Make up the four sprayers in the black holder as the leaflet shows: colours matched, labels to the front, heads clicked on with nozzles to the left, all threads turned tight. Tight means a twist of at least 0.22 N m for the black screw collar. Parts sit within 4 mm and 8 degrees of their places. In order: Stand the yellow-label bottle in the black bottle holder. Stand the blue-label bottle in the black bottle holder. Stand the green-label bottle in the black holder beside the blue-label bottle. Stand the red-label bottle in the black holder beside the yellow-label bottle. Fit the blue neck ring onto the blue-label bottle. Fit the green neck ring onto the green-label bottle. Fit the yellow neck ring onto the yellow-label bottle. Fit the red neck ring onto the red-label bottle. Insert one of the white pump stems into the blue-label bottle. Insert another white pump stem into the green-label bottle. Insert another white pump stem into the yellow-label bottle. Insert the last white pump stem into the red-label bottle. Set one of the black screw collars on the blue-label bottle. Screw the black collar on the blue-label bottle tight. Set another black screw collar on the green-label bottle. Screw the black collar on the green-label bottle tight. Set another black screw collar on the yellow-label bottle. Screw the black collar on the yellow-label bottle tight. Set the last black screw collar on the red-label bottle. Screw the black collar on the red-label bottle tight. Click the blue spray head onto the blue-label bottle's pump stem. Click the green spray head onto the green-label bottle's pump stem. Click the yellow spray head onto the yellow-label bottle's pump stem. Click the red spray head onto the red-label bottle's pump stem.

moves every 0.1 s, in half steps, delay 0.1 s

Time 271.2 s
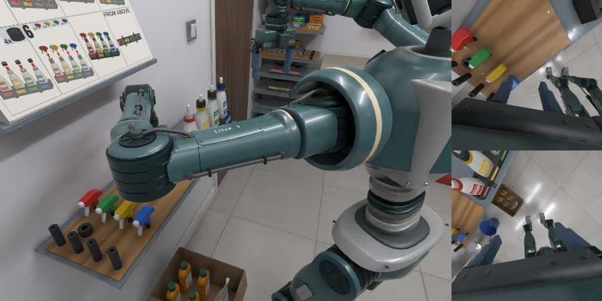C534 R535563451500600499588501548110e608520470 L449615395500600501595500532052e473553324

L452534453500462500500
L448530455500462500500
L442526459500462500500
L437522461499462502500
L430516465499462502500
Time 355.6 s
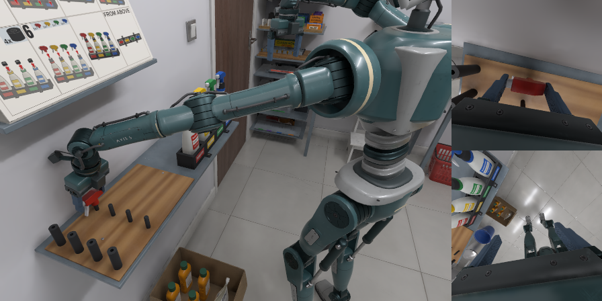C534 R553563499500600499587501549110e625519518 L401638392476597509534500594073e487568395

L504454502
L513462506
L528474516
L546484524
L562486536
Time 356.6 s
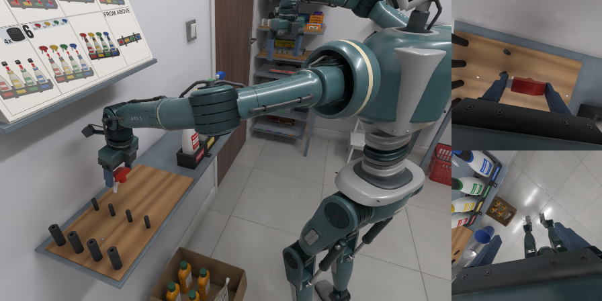C534 R553563499500600499587501549110e625519518 L423624405475596509535500594073e496549360

L578460564
L573452566
L568446568
L560440569
L553434570500502500500
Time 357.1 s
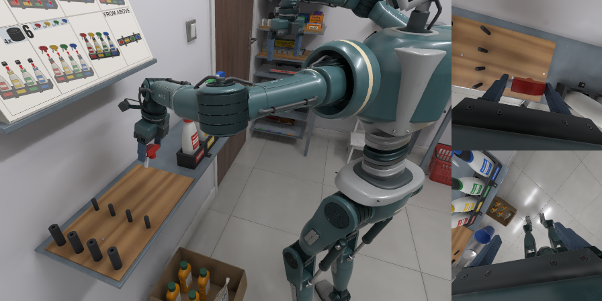C534 R553563499500600499587500549110e625519518 L443613422475596509534500594073e499546356

L549430570
L546430571
L542430571
L542430571
L543432573500500500500
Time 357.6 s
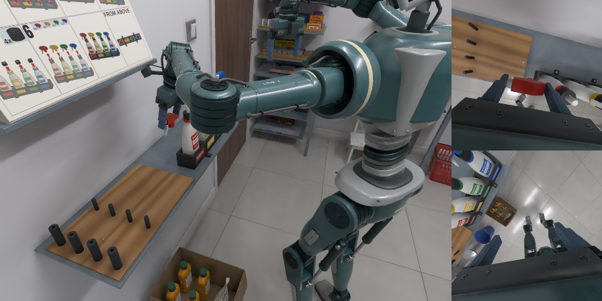C534 R553563499500600499587500549110e625519518 L457595440475597509535500594073e494548364

L542442571e470504568
Re502496501 L534456563e477498562
L526474548
L516496527
L507510512
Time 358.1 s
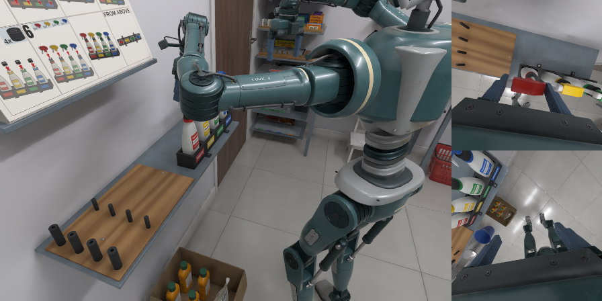C534 R553564499500600499587500549110e625518518 L467581456476597509535500594073e488550380

hold
L501504503
hold
L500502500
hold
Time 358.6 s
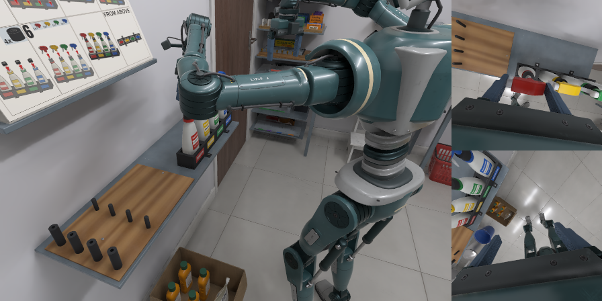C534 R553563499500600499587501549110e625518518 L468583458476597509536500593073e487550381

hold
hold
L496516500
L493532501501500503500
L495536502
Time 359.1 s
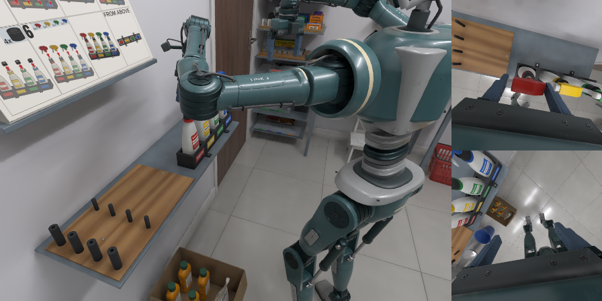C534 R553563499500600499587501549110e625518518 L467585458476597509536500593073e487550381

L497528501
L500516500
hold
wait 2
L500502500
L500506500501500498500
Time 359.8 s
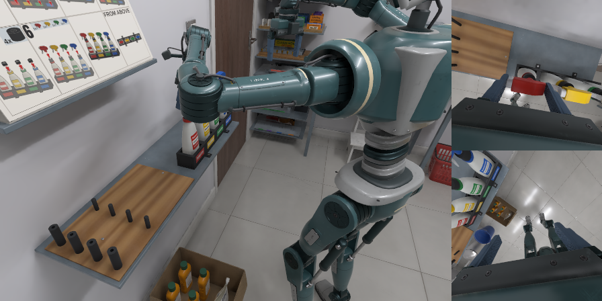C534 R553563499500600499587501549110e625518518 L467590458475596509535500594073e488551380

L500510500
L500512500
L500512500
L500512500
L498514499
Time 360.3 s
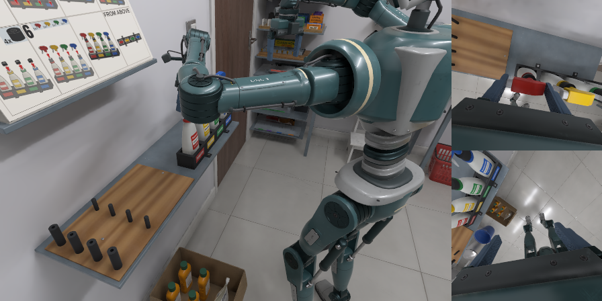C534 R553563499500600499587501549110e625518518 L467592458476596510535499594073e488551379

L498518499
L498522499
L499528497
L497502501500500500500
L496502498496500498500
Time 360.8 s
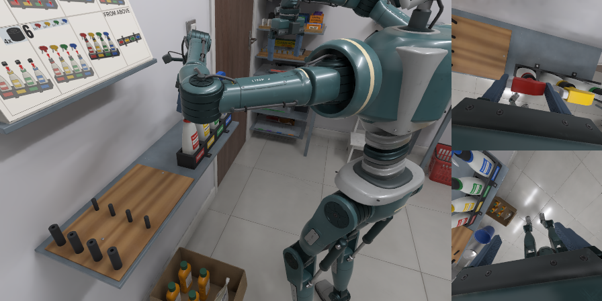C534 R553563499500600499587501549110e625518518 L467593459475596511536498593073e488551379

hold
hold
hold
hold
hold
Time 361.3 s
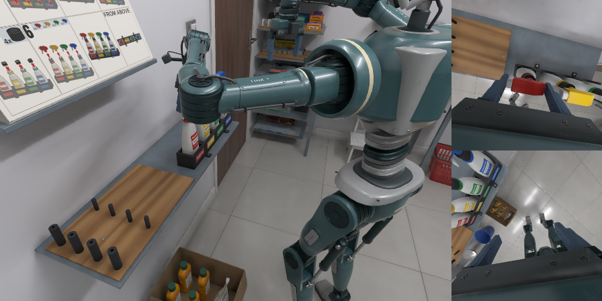C534 R553563499500600499587501549110e625518518 L467593459476596511536498593073e488552379

L499498497496498500500
L500494496
hold
hold
L499496497
hold
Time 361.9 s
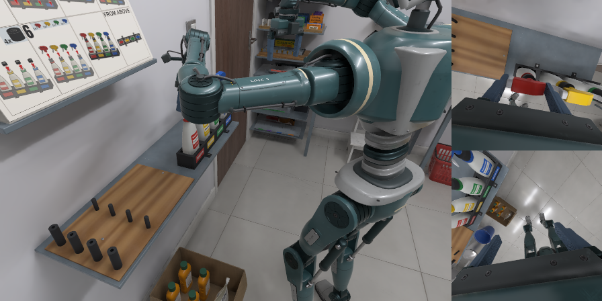C534 R553563499500600499587501549110e625518518 L467592459476596511535498594073e488551379

L499498497
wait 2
L499502497
L499504497
L499504497
hold
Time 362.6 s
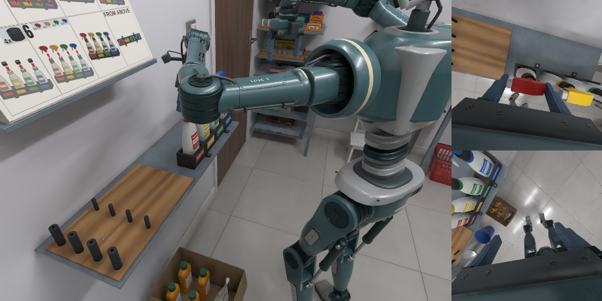C534 R553563499500600499587501549110e625518518 L467592459476597511535498594073e488551379

hold
L499500497497500501512
hold
hold
hold
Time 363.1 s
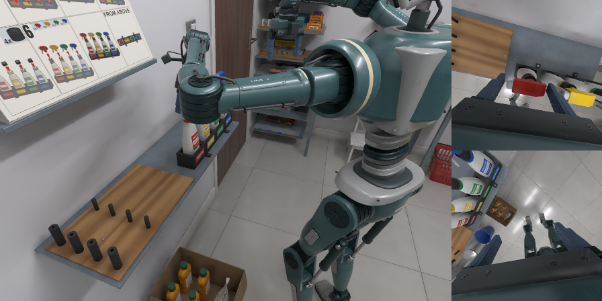C534 R552563499500600499587501549110e625518518 L467593458476597510535499594085e488552379

hold
L500500500
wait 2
L500476500
L504452497
L519436493
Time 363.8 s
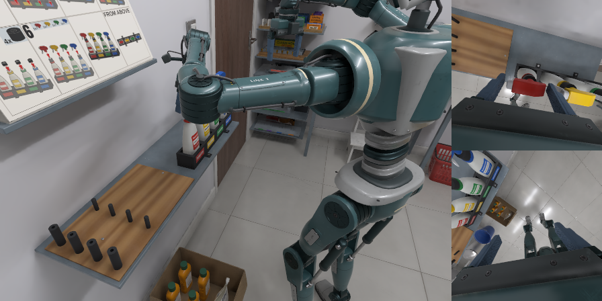C534 R552563499500600499587501549110e625518518 L467591458476597509535500594085e488551379

L536436486
L557440478
L570448474
L565460475
L548472483
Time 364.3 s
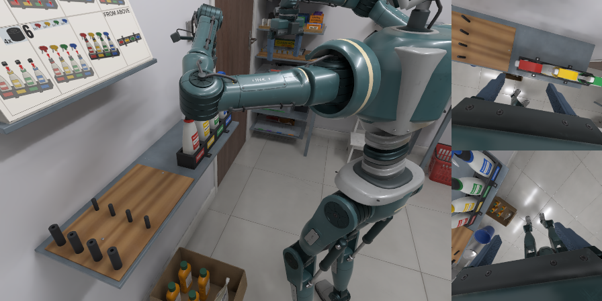C534 R553563499500600499587501549110e625518518 L478575454475596510535500594085e488549378

L526486492
L510494498
hold
hold
hold
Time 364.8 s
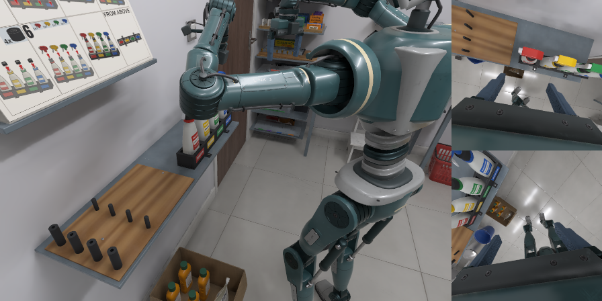C534 R553563499500600499587501549110e625518518 L484571452476597509535500594085e488548378

hold
hold
hold
hold
hold
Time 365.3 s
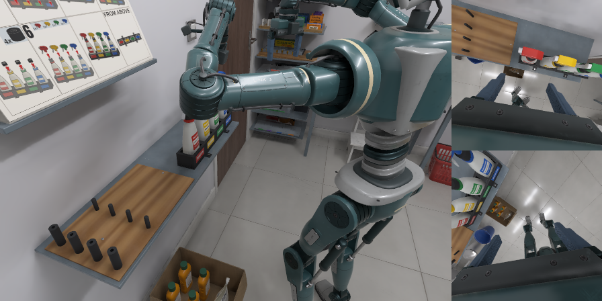C534 R553563499500600499587501549110e625518518 L484571452476597509535500594085e488548378

hold
hold
hold
hold
hold
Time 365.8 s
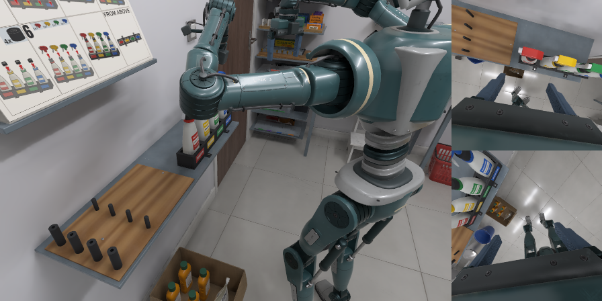C534 R553563499500600499587501549110e625518518 L484571452476597509535500594085e488548378

done
